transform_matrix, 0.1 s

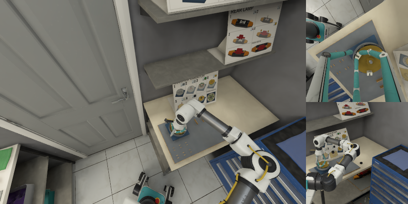R 536 5 94, 4 6 -100, 96 -27 2, 23, tips 0 -22 199, 15 6 198, -15 6 198. Base. Camera 185 22 919, 53 23 -82, 39 -92 0
matrix: 0.270 0.962 0.037 0.536 0.961 -0.272 0.057 0.005 0.065 0.020 -0.998 0.094; gripper: 0.023; thumb: 0.000 -0.022 0.199; index: 0.015 0.006 0.198; middle: -0.015 0.006 0.198
base: 0.000 0.000 0.000

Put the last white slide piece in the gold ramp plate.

matrix: 0.254 0.967 0.013 0.537 0.967 -0.254 0.021 0.006 0.024 0.007 -1.000 0.092; gripper: 0.008; thumb: 0.000 -0.023 0.199; index: 0.007 0.005 0.196; middle: -0.007 0.005 0.196
